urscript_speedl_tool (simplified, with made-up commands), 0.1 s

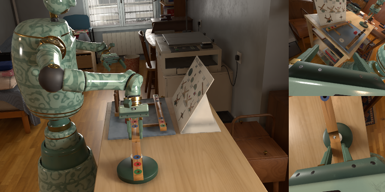R -68 569 995, 1 94 -33, -100 -1 -6, 30. L -209 539 1828, 51 47 -72, -78 -11 -62, 110. Base. Camera 1486, -2 38 93, 100 6 0

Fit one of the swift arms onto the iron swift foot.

right: speedl(in_tool([-0.001, 0.001, 0.005, 0.00, 0.00, 0.00]), a=5)
right: rq_move(254)
left: speedl(in_tool([0.000, 0.000, 0.000, 0.00, 0.00, 0.00]), a=5)
left: rq_move(0)
set_base([0.000, 0.000, 0.00])
